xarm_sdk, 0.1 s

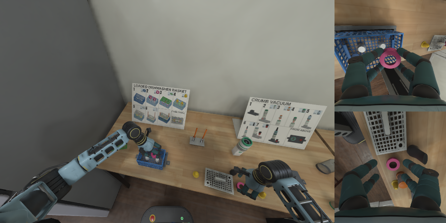R 257 -376 267, 0 0 -100, 90 -44 0, 52, tips 19 -34 131, 19 34 131, -19 34 131, -19 -34 131. L 401 70 293, -9 -39 -91, -18 -90 40, 26, tips 19 21 130, 19 -21 130, -19 -20 130, -19 20 130. Base. Head 0 47. Camera 132 -1 926, 68 0 -73, 0 -100 0
right.set_servo_cartesian([256.7, -376.3, 267.0, 179.8, 0.0, 64.1])
right.set_gripper_position(397)
right.move_thumb(18.6, -34.4, 130.8)
right.move_index(18.6, 34.0, 130.8)
right.move_middle(-18.6, 34.0, 130.8)
right.move_ring(-18.6, -34.0, 130.8)
left.set_servo_cartesian([401.0, 69.7, 293.1, 156.2, 0.5, -11.6])
left.set_gripper_position(195)
left.move_thumb(19.2, 20.7, 130.0)
left.move_index(18.6, -21.2, 130.3)
left.move_middle(-18.6, -20.2, 130.1)
left.move_ring(-18.6, 20.4, 130.1)
base.move(0.0, 0.0, 0.0)
head.move(0.0, 47.0)

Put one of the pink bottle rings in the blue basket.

right.set_servo_cartesian([256.9, -376.5, 266.8, 179.8, 0.0, 64.1])
right.set_gripper_position(401)
right.move_thumb(18.6, -34.6, 130.4)
right.move_index(18.6, 34.8, 130.7)
right.move_middle(-18.6, 34.8, 130.7)
right.move_ring(-18.6, -34.8, 130.7)
left.set_servo_cartesian([399.5, 72.2, 260.5, 155.8, 0.0, -11.6])
left.set_gripper_position(84)
left.move_thumb(18.6, 10.7, 127.0)
left.move_index(18.6, -4.2, 124.3)
left.move_middle(-18.6, -5.8, 125.1)
left.move_ring(-18.6, 5.2, 124.9)
base.move(-0.1, 0.1, 0.0)
head.move(0.1, 47.0)
